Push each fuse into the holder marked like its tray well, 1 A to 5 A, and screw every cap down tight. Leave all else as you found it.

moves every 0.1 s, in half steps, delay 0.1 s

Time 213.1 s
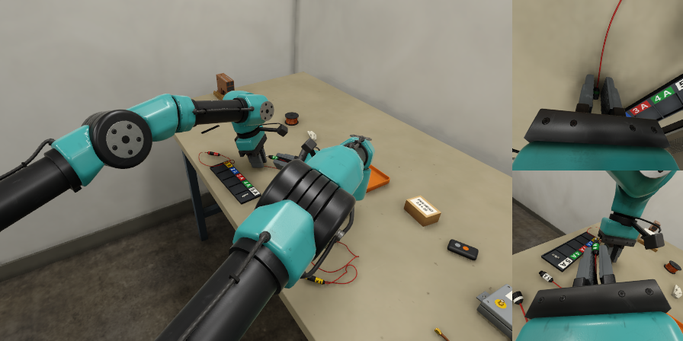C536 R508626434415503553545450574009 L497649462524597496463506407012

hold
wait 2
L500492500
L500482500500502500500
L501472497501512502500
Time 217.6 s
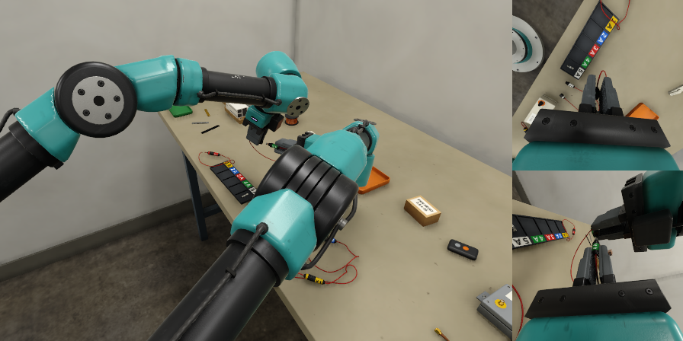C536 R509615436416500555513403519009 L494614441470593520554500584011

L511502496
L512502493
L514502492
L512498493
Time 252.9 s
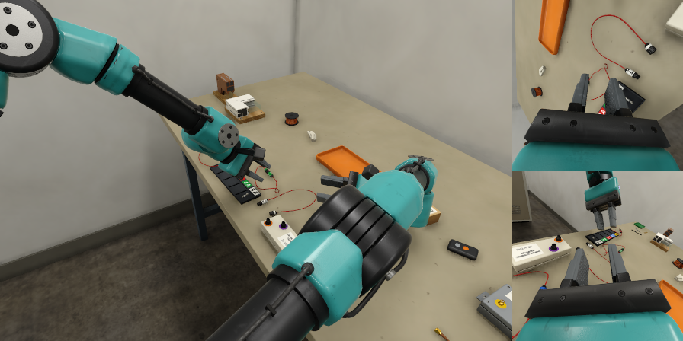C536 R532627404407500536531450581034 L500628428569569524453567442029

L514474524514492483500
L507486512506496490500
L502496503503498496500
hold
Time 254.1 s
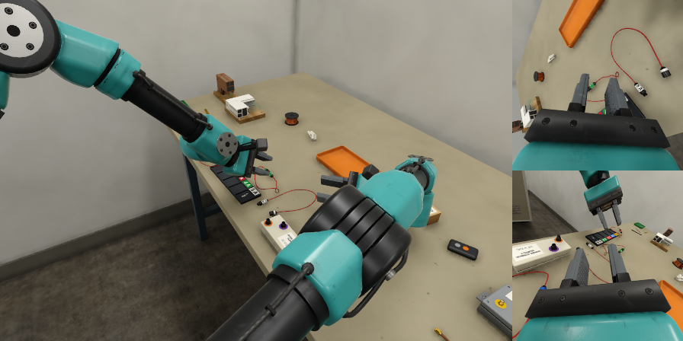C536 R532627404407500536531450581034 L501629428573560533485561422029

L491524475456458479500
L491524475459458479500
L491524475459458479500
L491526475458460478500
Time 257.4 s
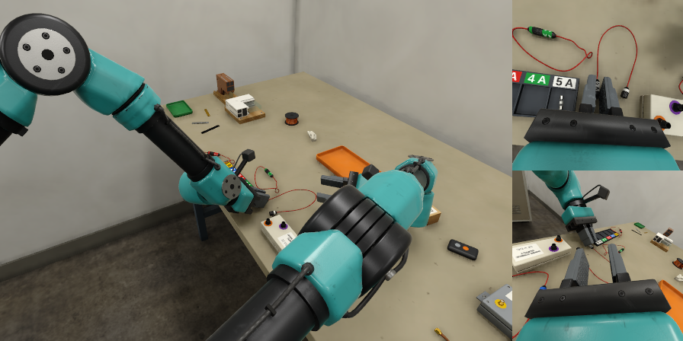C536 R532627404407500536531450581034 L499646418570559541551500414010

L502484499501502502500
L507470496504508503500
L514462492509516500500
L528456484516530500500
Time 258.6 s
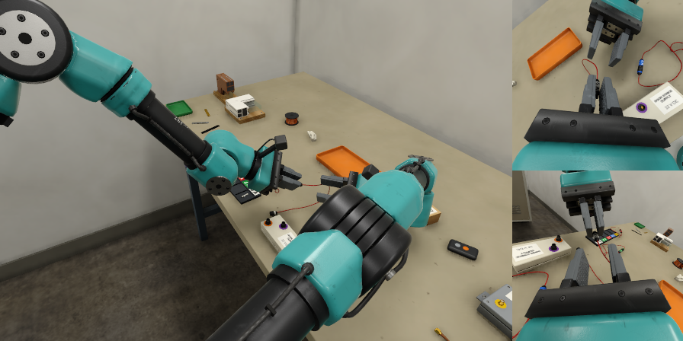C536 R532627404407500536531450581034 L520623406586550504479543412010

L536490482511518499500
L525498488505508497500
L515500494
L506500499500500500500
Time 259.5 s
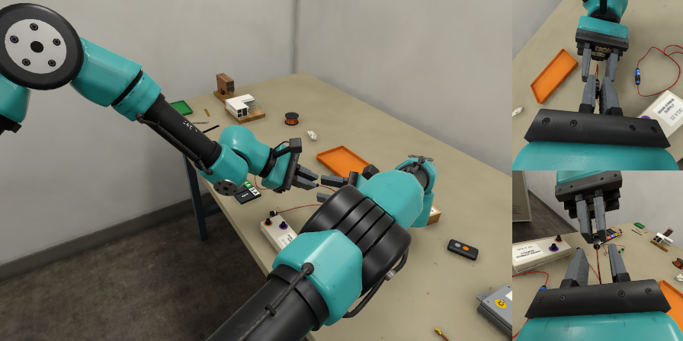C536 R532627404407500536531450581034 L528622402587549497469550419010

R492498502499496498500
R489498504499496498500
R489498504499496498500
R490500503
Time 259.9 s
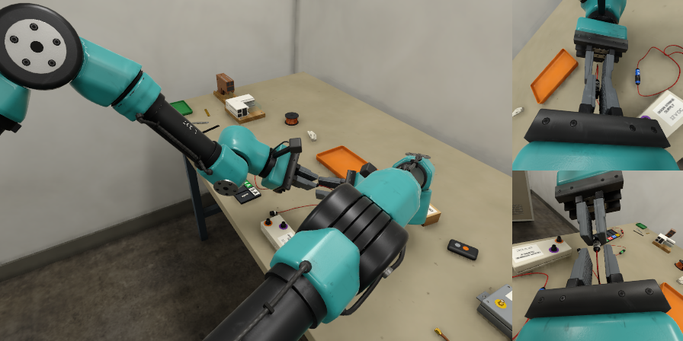C536 R530626405406501534529450582022 L528622402587549497469550419010

R494500501
hold
hold
R500500500500500500478
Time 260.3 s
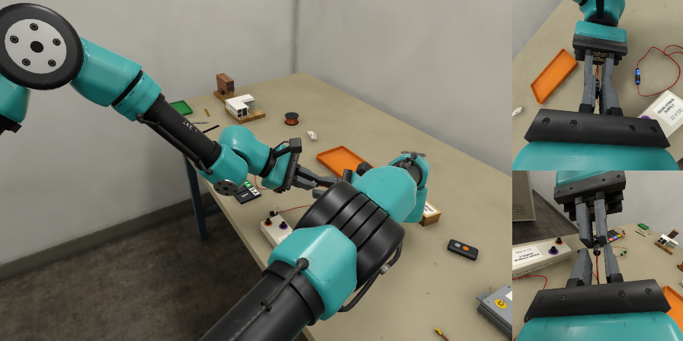C536 R529627405406502533528450582022 L528622402587549497469550419010

hold
hold
hold
hold
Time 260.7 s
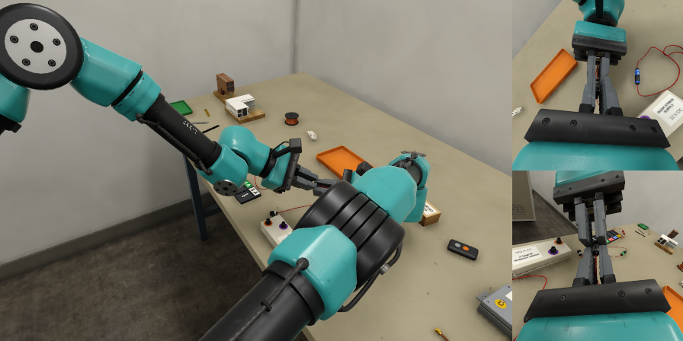C536 R529626405406502533528450582009 L528622402587549497469550419010

hold
hold
hold
hold
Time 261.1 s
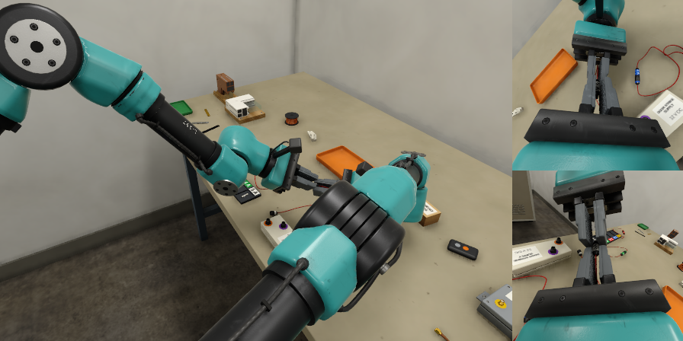C536 R529626405406502533528450582009 L528622402587549497469550419010

hold
hold
L500500500500500500511
hold
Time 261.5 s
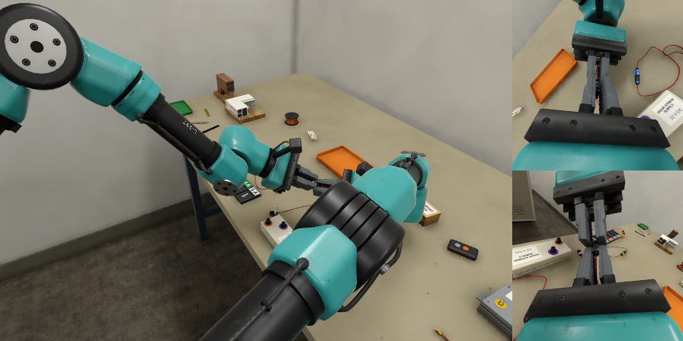C536 R529626405406501533528450582009 L528622402587549497469550419010

hold
L500500500
L497498499
L491494500
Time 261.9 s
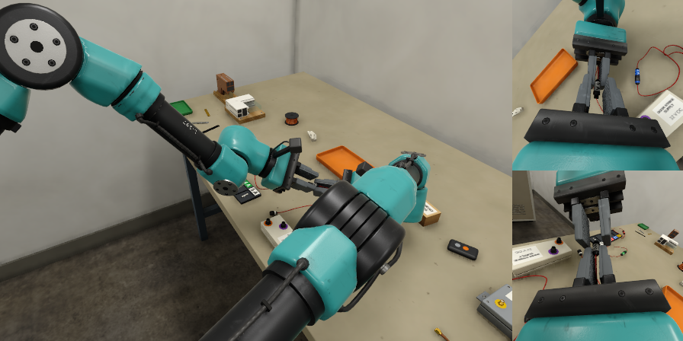C536 R529627405406502533528450582009 L528622402587549497469550419021

L480492502500498500500
L464492506496492500500
L451496516487482501500
L438512528478470501500
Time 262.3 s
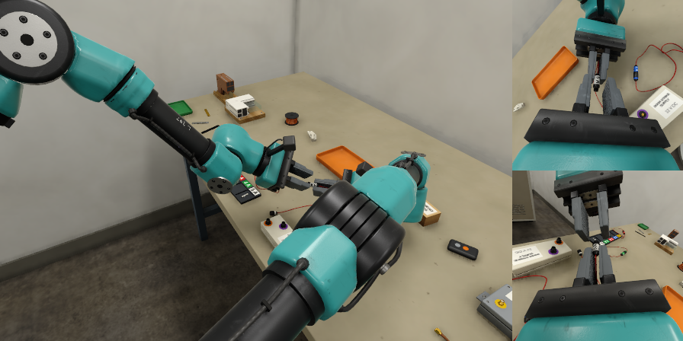C536 R529627405406502533528450582009 L523620403587549499471549418021

L429528537472460499504
L426538544468452500500
L422544548464444502500
L422544548466442501500
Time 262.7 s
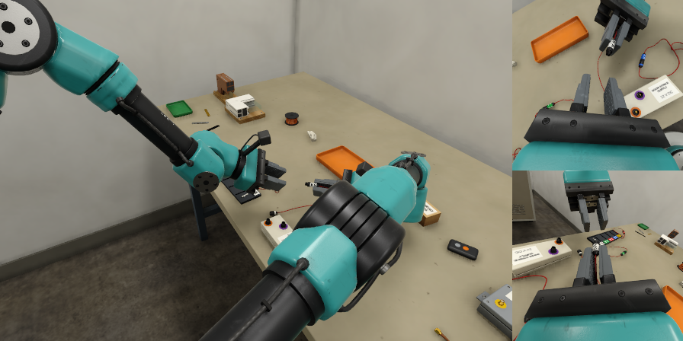C536 R529627405406502533528450582009 L508625411585550514497530405025

L423544547469444501500
L429542544472448499500
L442534535477456499500
L460524522484468500500
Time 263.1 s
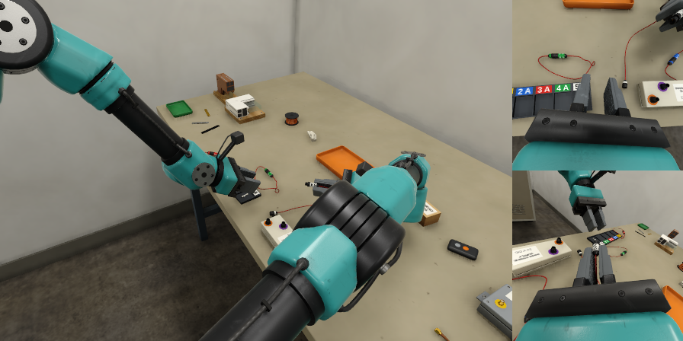C536 R529627405406502533528450582009 L491634421575556535538507408025

L477514515489480501500
L490506508
hold
hold
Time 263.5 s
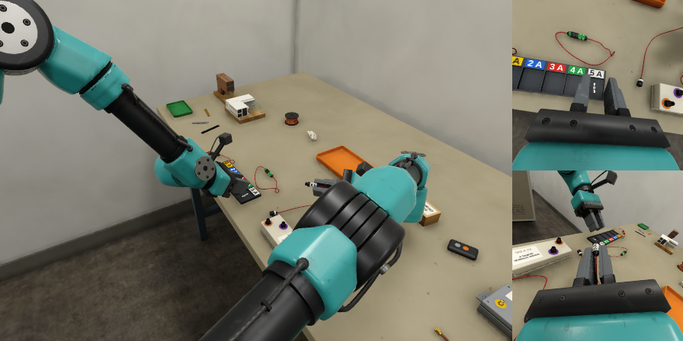C536 R529626405406502533528450582009 L485638424569559542552500415025

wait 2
L503506501500498500485
L504512503
L505518504500496500500
L506524506
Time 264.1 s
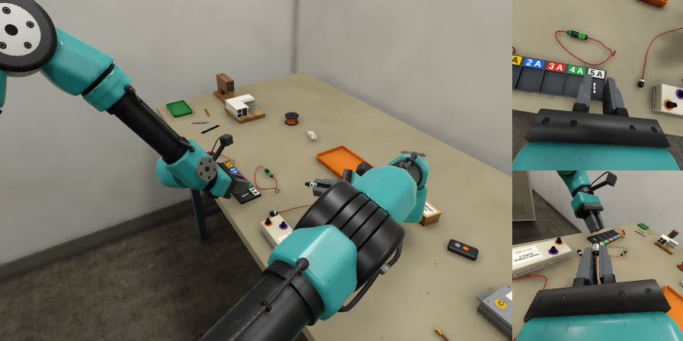C536 R529627405406502533528450582009 L485639424568559542553500415016

L506526503500496500500
L503522501
L502514499
L501510502
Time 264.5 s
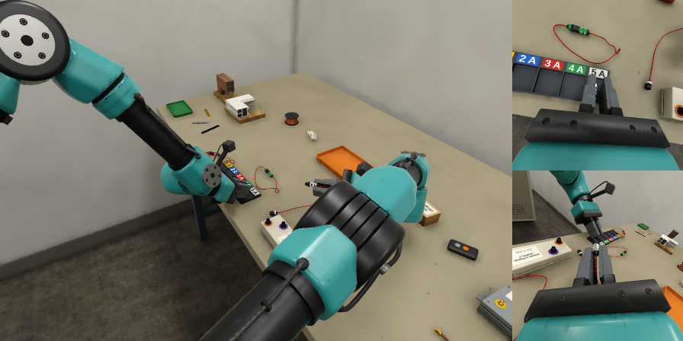C536 R529626405406502533528450582009 L486644425567559544555500416010

hold
L500502500
L499502498500500500490
hold
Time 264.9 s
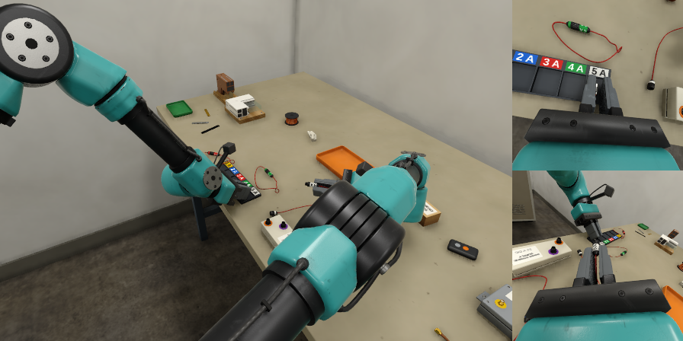C536 R529626405406502533528450582009 L486645425567559544555500417010

L500502500
hold
hold
hold
L500494500
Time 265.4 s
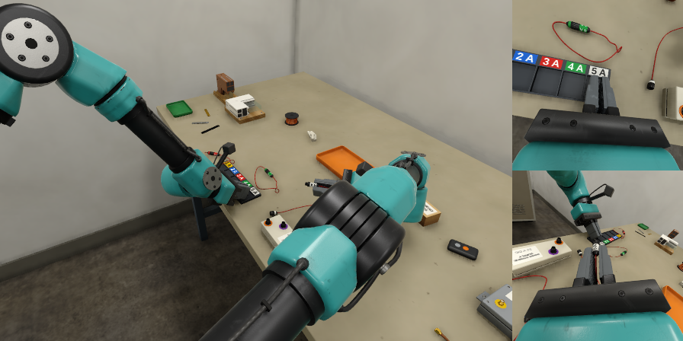C536 R529626405406502533528450582009 L486645425567559544555500417004

L502486499501502502500
L509472495505508502500
L518462488509516500500
L532456480515530503500
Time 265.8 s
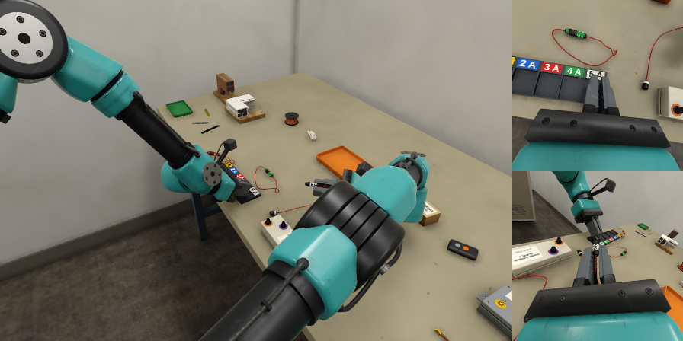C536 R529626405406502533528450582009 L488641425569558543551502414004

L545456470523544503500
L555458463529552502500
L559458458531556503500
L562458459533556502500
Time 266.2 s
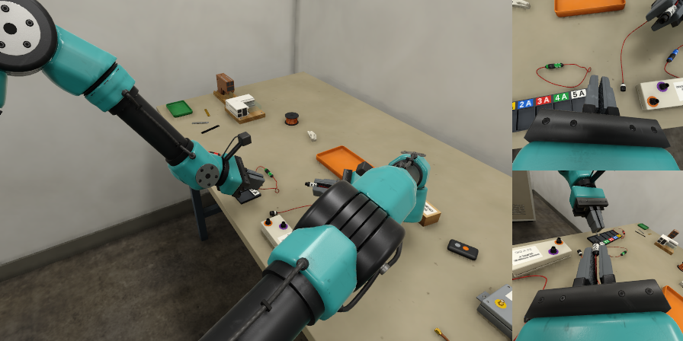C536 R529627405406502533528450582009 L500630417580554525515523404004

L562458459533554502500
L558462461532550500500
L555468463530544500500
L548478471520532498500
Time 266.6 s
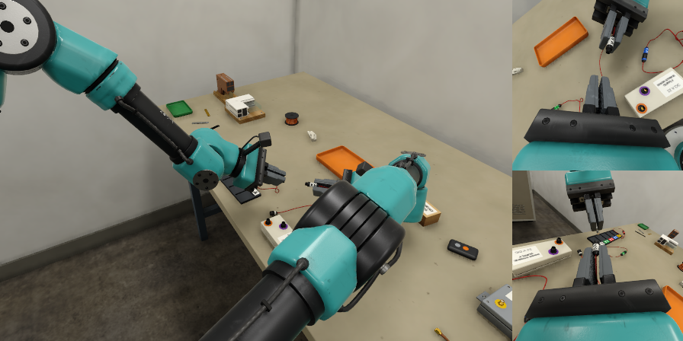C536 R529627405406502533528450582009 L511623409585551508483543412004

L539488480511518499500
L525498488
L515502494502502499500
L508500498
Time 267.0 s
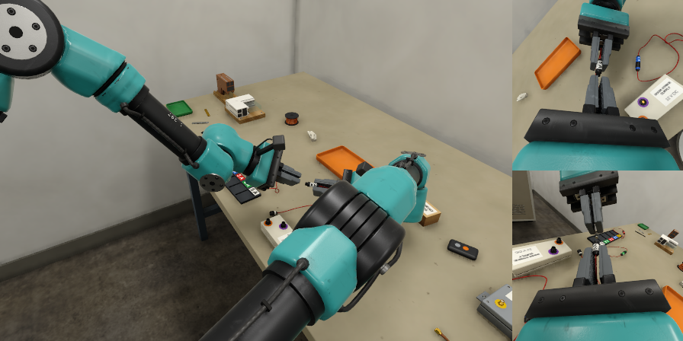C536 R529627405406502533528450582009 L519621405586551502473550418004

hold
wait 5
L502500499
L505500497500502500500
L507500496
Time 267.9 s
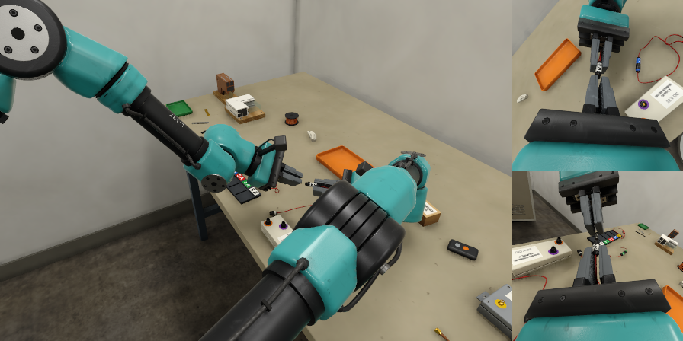C536 R529627405406502533528450582009 L520621405586550502473550418004

L508500498
L510500497
L510502497
L508502498
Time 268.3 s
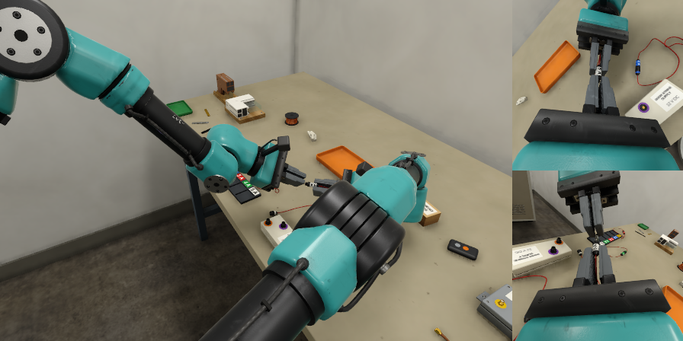C536 R529627405406502533528450582009 L521621404586550501472550418004

R500500500 L505500497
hold
hold
hold
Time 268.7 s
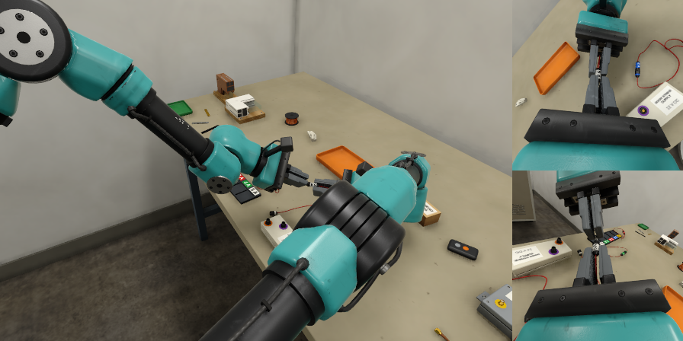C536 R529626405406502533528450582009 L523621404586550501472550418004

hold
L503500498
L506500499
L510500497
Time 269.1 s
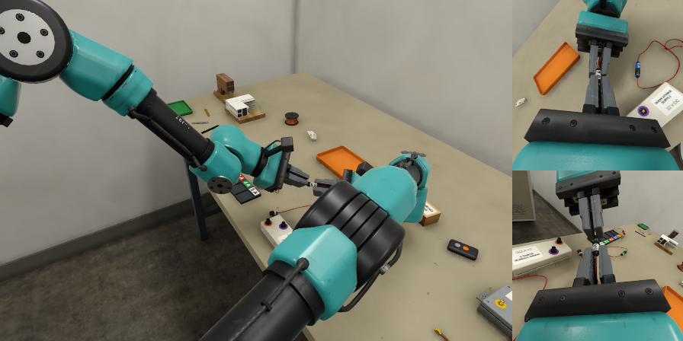C536 R529626405406502533528450582009 L523621403586550501472550418004

L511500496
L513500495
L513500495
L513500495
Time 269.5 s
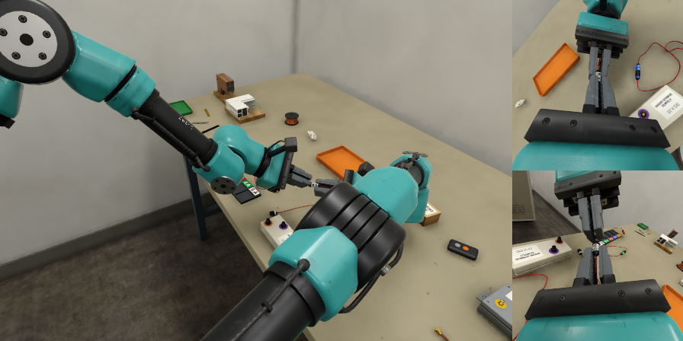C536 R530626405406502533528450582009 L525621403586551501472550418004

L513500495
hold
hold
hold
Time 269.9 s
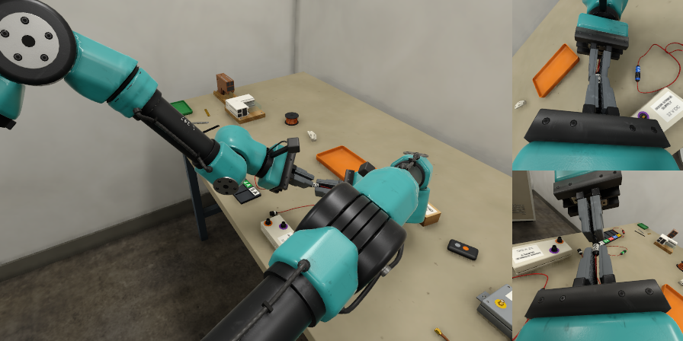C536 R530626405406502533528450582009 L525621403586551502472550418004

L502500499
L497500502
L497500502
L498500501500500500512
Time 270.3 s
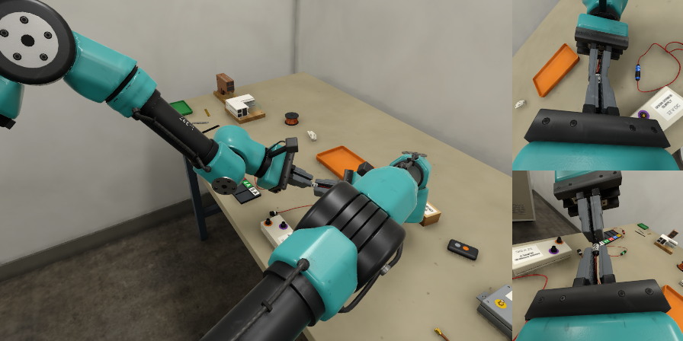C536 R529627405406502533528450582009 L525621403586550501472550418004

hold
hold
hold
L497498499
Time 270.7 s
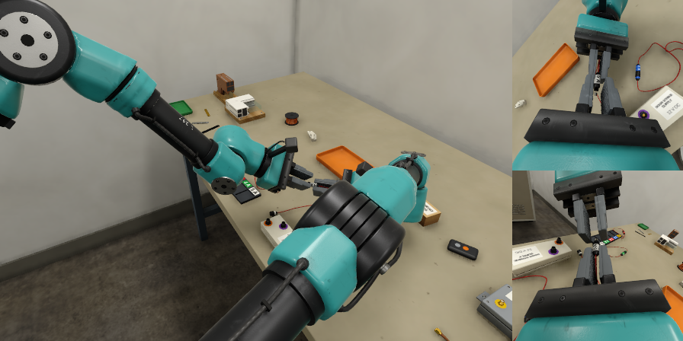C536 R529626405406502533528450582009 L525621403586551501472550418016

L493494499
L484490500
L471486505502496499500
L458482514504490495500
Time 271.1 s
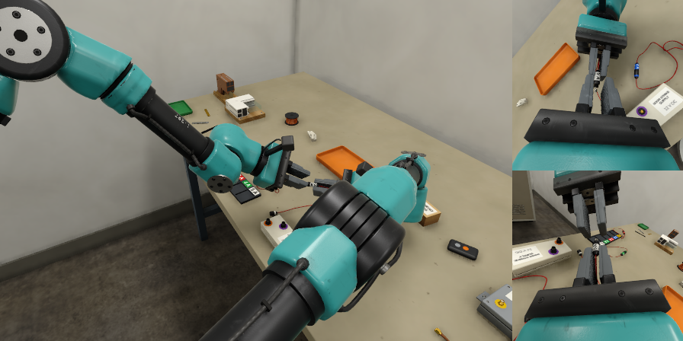C536 R529626405406502533528450582009 L521619403586550503473551418016

L450480526507480492500
L446486535511470491500
L450490537513464495500
L452494538515462498500
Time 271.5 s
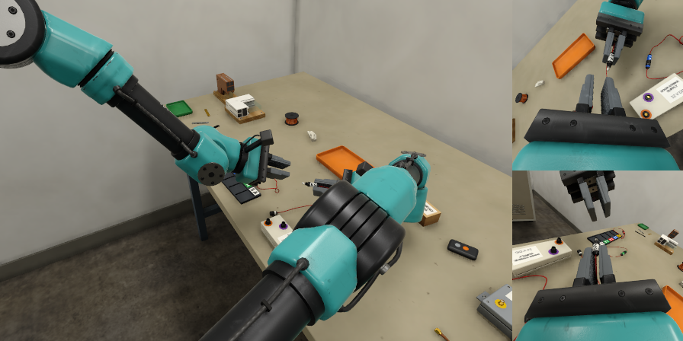C536 R529626405406502533528450582009 L511616409587545520490557419016

L456498536516460500500
L461502533515458506500
L464504529515458510500
L467508527511456516500
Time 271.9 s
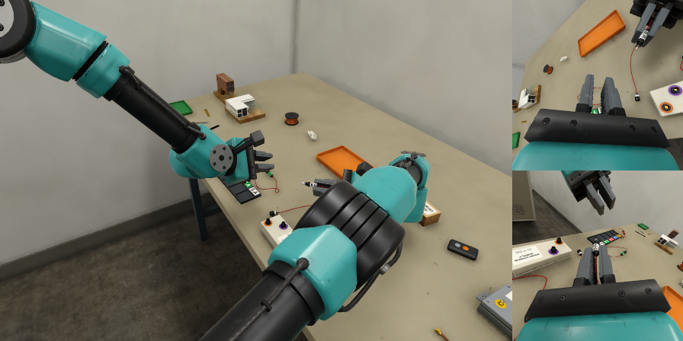C536 R529626405406502533528450582009 L501615417576542550512566426016

L473512522508456518500
L479516516503456521513
L485522511496458525500
L491524505490460526500
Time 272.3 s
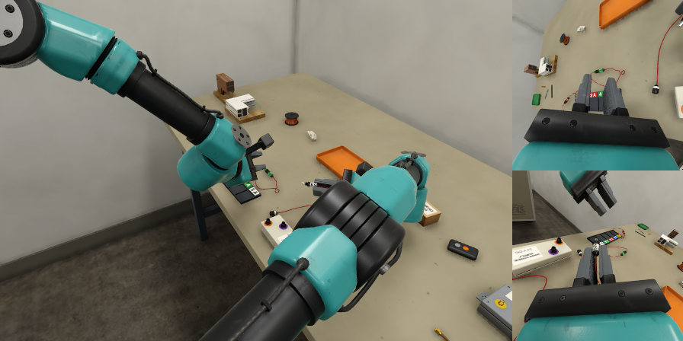C536 R529626405406502533528450582009 L495618421548549573525572436027

L497528499481464527500
L503532494473468526500
L509536488466474526500
L517540481458478523500
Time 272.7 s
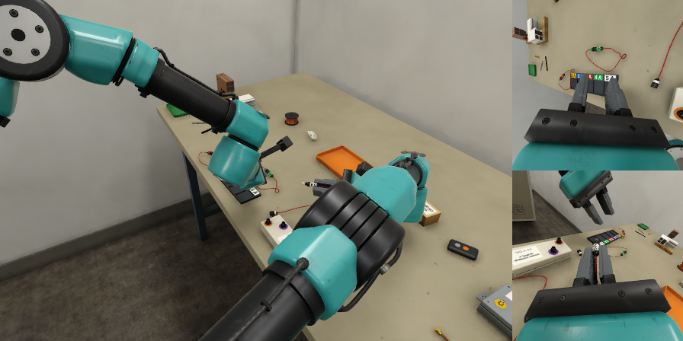C536 R529626405406502533528450582009 L495625420517567572527567431029

L521542477452482520500
L528546473444488515500
L534548470439494509500
L536546466436500504500
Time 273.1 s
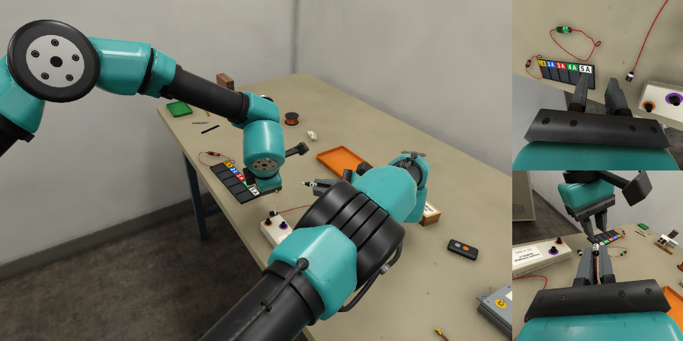C536 R529626405406502533528450582009 L501634414499591543529541413029

L536540466438504500500
L528532475452504497500
L517520486470502496500
L508510493485502497500
